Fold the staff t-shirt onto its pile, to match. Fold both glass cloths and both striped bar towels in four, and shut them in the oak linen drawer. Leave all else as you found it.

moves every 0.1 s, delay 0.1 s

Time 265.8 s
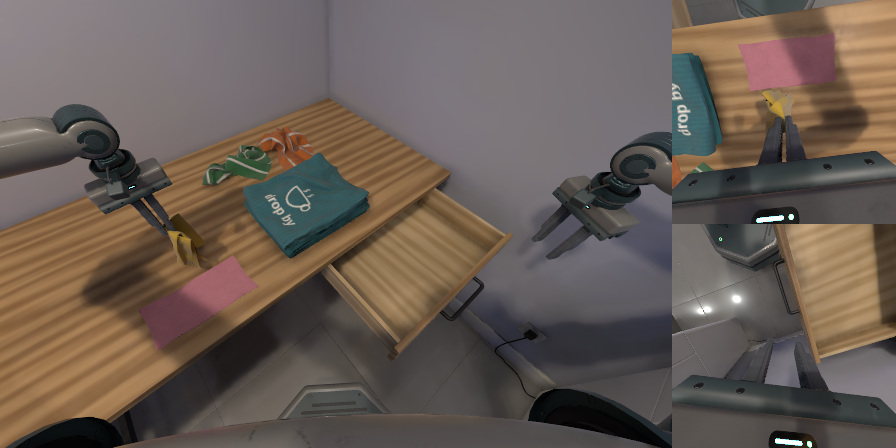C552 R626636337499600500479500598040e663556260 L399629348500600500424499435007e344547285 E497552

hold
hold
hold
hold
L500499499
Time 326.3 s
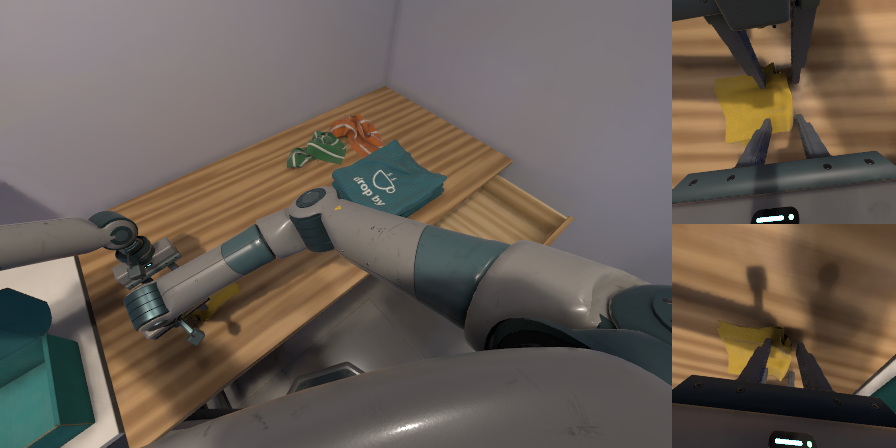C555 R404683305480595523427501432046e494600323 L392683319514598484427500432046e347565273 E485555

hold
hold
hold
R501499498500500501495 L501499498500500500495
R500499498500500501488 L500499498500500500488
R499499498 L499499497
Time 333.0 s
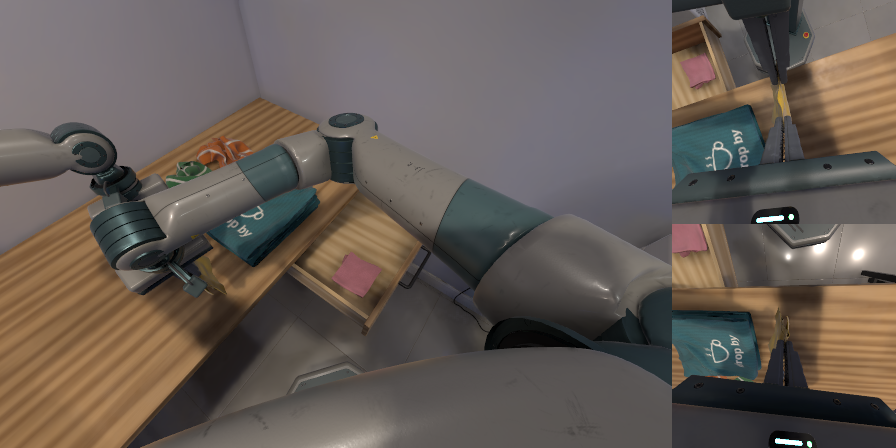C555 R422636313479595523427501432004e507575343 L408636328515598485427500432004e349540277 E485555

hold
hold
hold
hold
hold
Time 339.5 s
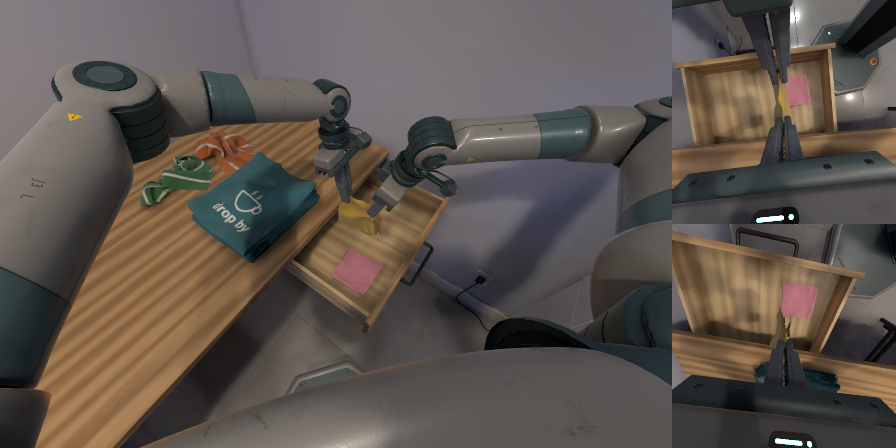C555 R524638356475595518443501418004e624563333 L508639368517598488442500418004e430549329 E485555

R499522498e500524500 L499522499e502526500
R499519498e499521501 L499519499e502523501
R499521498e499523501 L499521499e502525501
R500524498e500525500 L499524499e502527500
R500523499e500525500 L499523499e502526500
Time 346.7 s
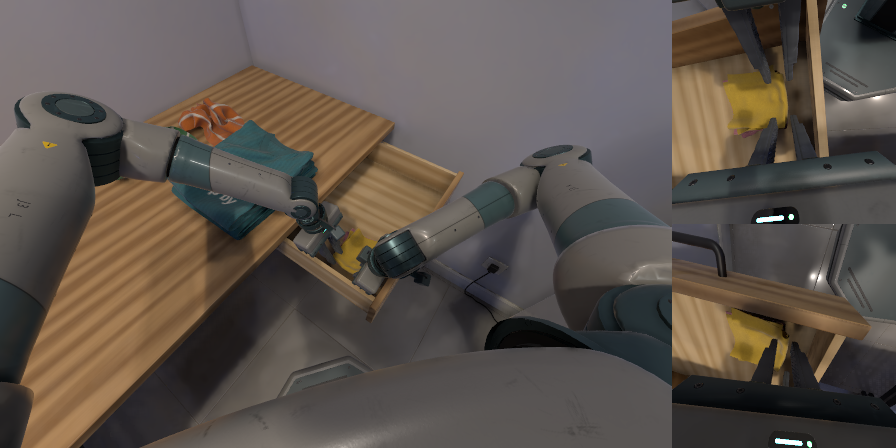C555 R516667328484594531444516419025e604589339 L500668340526596500444516419025e412557326 E485555

hold
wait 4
R498500499 L498499499
hold
hold
hold
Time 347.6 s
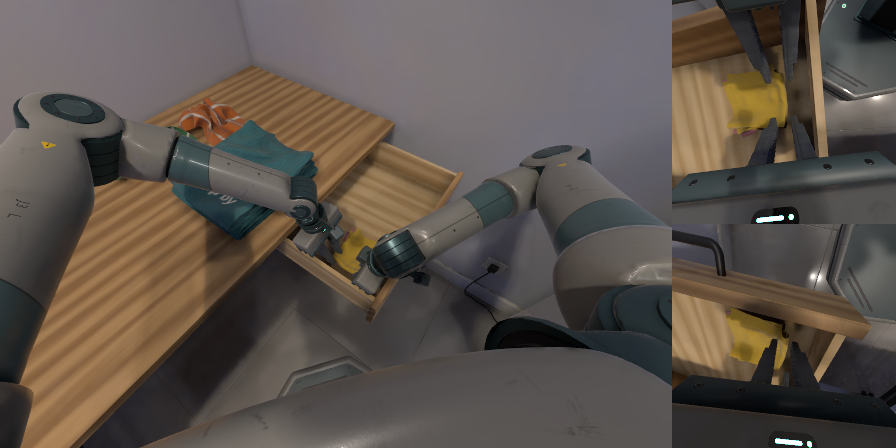C555 R516667328484594531443516419025e604589339 L500668340526596500444516419025e412557325 E485555

hold
R499498499 L499498498
R499494499e499494501 L499495498e502495500
R499488499e500488501 L499489499e502489500
R500482499e500481500 L500482499e502483500
R500476499e500476500 L500476499e501479500
R500471499e500472501 L500471499e500475500
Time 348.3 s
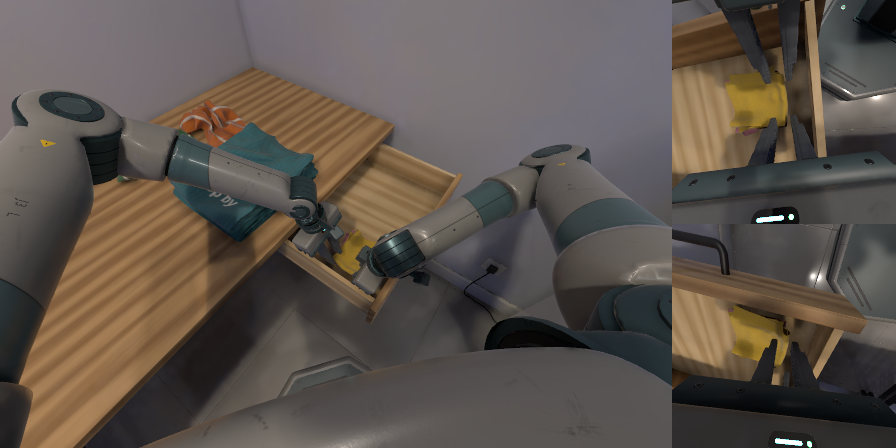C555 R516667328484594531444516419025e604588339 L499668340526596500444516419025e412555325 E485555

R499468499e500471502 L499468499e499472500
R499470499e500472501 L499469499e499473500
R499472499e500473500 L499472499e500475500
R499472499e500472500 L500472499e500475500
R500472499e500472500 L500472499e501475500
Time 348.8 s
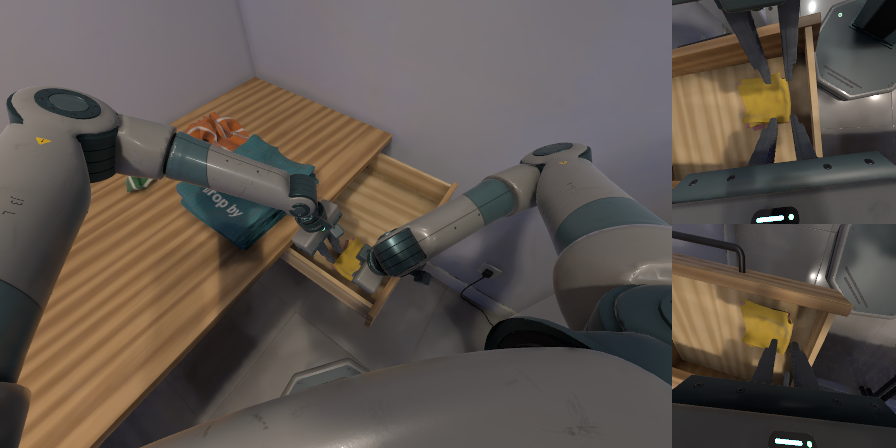C555 R516666328484594531444516419025e604587339 L499667340526596500444516419025e412554325 E485555

R500472499e500472501 L500472499e500474500
R500474498e500474500 L499474499e500476500
R499474499e500474500 L499474499e500476500
R499473499e500474500 L499474499e500476500
R499474499e500474500 L499475499e500477500
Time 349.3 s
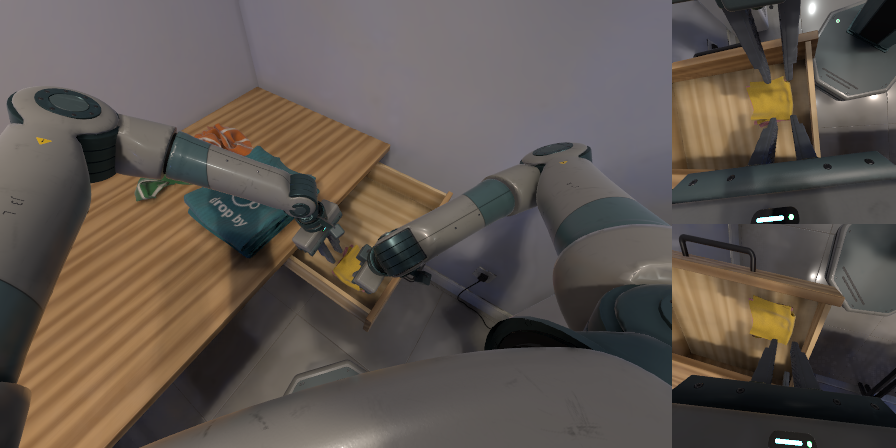C555 R516666328484594531444517419025e604587339 L499667340526596500444516419025e412554325 E485555

R499473499e500473500 L499473498e500476500
R499472499e500472500 L499472498e500475500
R499472499e500472500 L500471499e501474500
R500472498e500472500 L500472499e501474500
R500473498e500472500 L500473499e501475500
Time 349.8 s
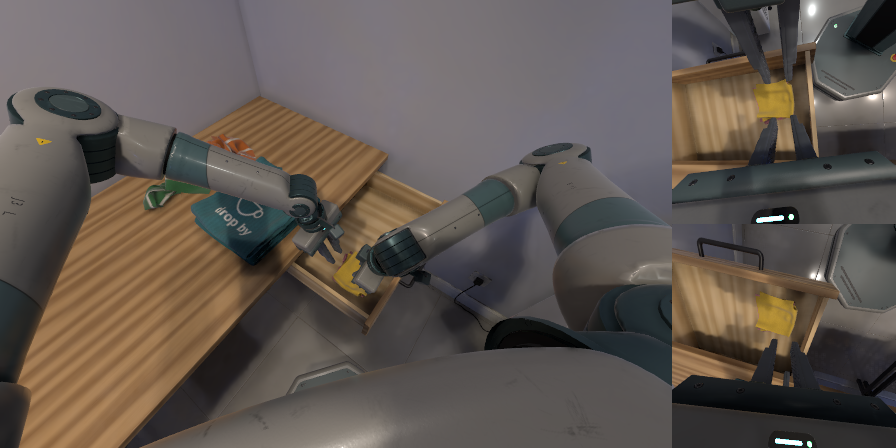C555 R516666328484594531444517419025e604587339 L499667340526596500444516419025e412554325 E485555

R500473499e500472500 L499473499e500475500
R499475499e500474500 L499475499e501477500
R499479499e500476499 L499479498e501480500
R499486499e500483499 L499485498e502486500
R500492499
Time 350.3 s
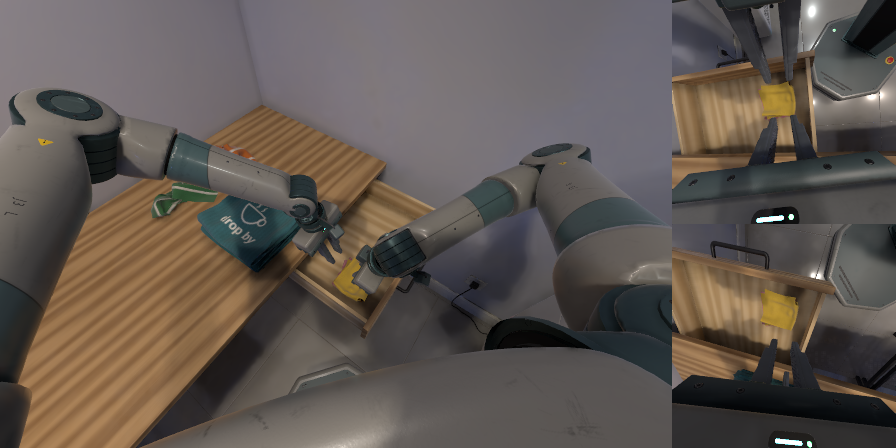C555 R516667328484594531444516419025e604588339 L499668340526596500444516419025e412556325 E485555

hold
hold
R499498499
hold
hold
R499497500499502500500 L496497498500500501500
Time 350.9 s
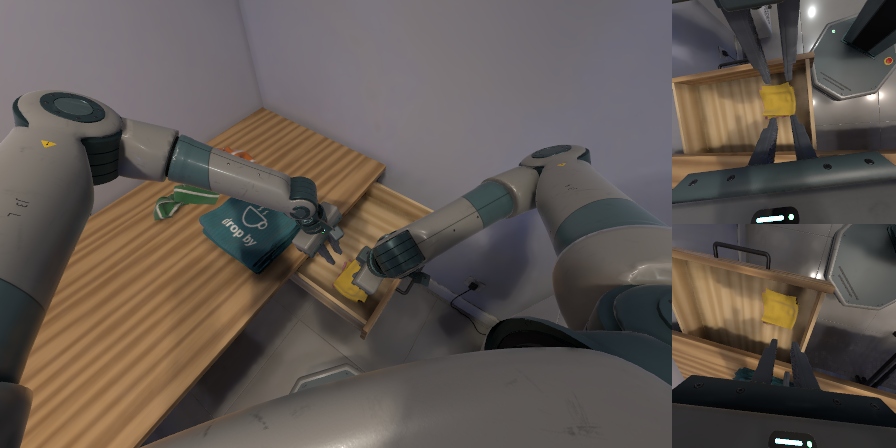C555 R516667328484594531444516419025e604589339 L499668340526596500444516419025e412556325 E485555

R499495503498506500500 L492495498499499501500
R498491507497511500500 L485491497499497502500
R498489510496515500503 L479488496499496503503
R497486512494518500500 L474485495500495504500
R496485514494520500500 L472484495499495505500
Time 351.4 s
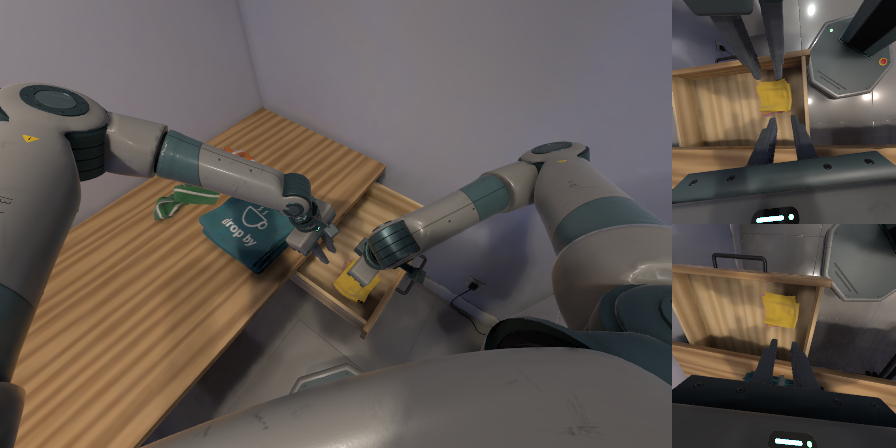C555 R516664331488595528431512429028e602587340 L493665339523597501447513416028e408552324 E485555

R496485515493521500500 L471484495499494505500
R496485514493521501500 L471484496499494505500e487480495
R496486514494521501500 L471485496499495505500
R496486513494521500503 L472485497499495506503
R495487513494521500500 L473486496499494506500
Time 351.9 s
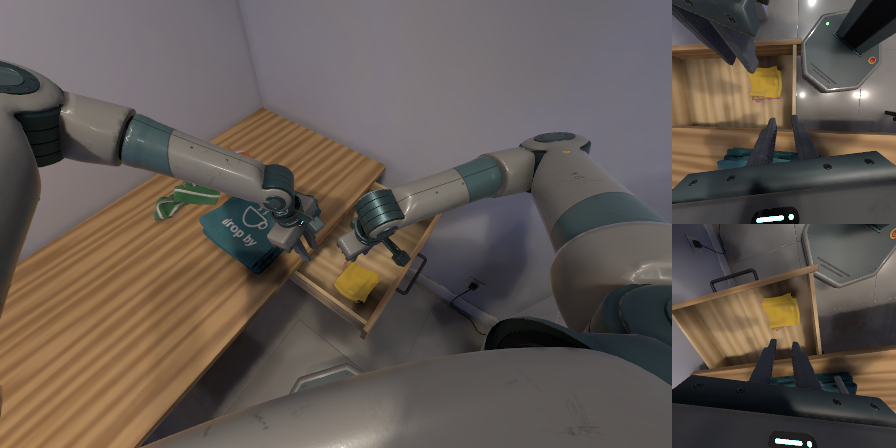C555 R514658338495598520411505454031e599584343 L480659338515599501453508412028e401544322 E485555

R494486513493520500500 L473486498499494505504
R494487512493520501500 L473487499499494505500
R494487512494521501500 L474487500499495505500
R493489511494521500500 L475488500499494505500
R492489511494521500504 L476488501499494505503
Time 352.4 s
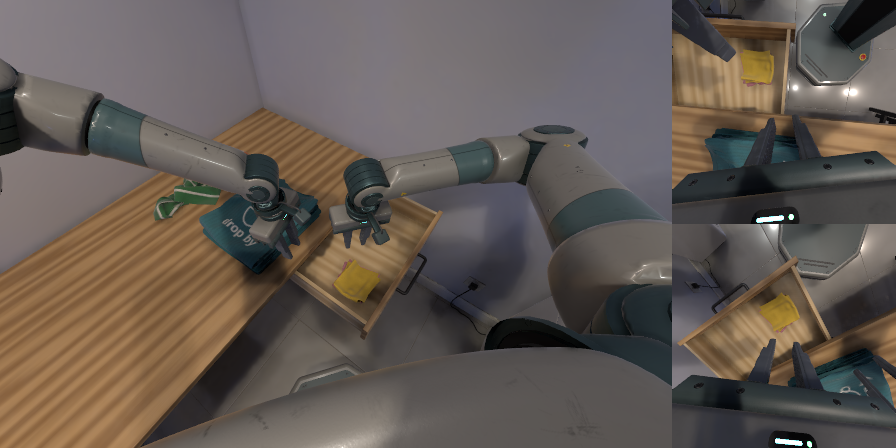C555 R512653344499599511401501484031e597582345 L469653338508600501461504408032e396538319 E485555

R491490510494521500500 L476490502499494505500e496487496
R491490509494521501500 L477490504499494505500e496488496
R490491508495521501500 L478491505499494504500e495492496
R490491507496521501500 L479491506499493503500e492494495
R489492507498522500500 L479492506500493502500
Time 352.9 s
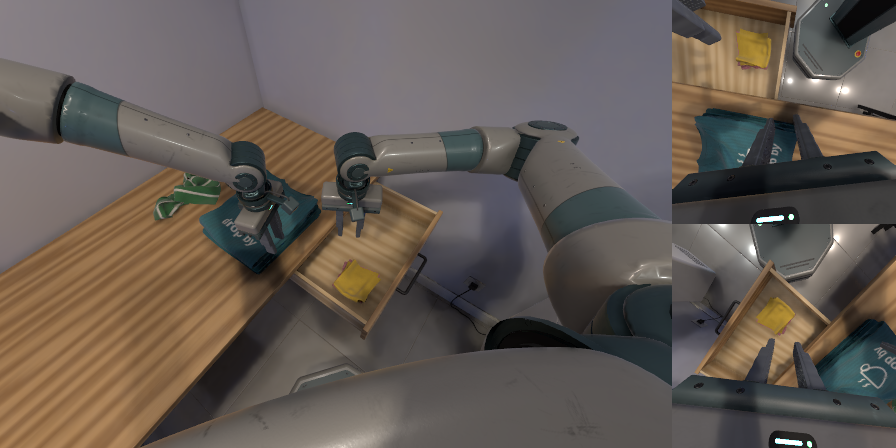C555 R508649349501600502401500517035e592582347 L459649340501600500470500405035e393532317 E485555

R488492506499522500500 L479492507500492501500
R487493507500522500500 L479492507500492500500
R487492506501522500500 L479492508500491500500
R487492506501522500500 L479493508500491500500
R487492506501522500503 L480493507500491500503
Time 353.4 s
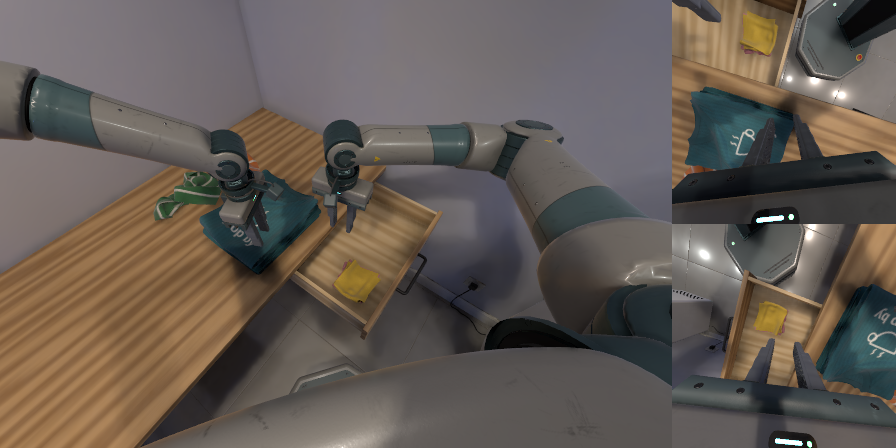C555 R503646352501600501413500549035e587582349 L450646344501600500483500402035e387530313 E485555

R488493506501522501500 L480493508500492500500e484506491
R487493506500522501500 L480493508500492501500e483511491
R487494506500522501500 L480494508500492501500
R486494506500522500500 L480494508500491500500
R486494506501521500500 L480494509500491500500
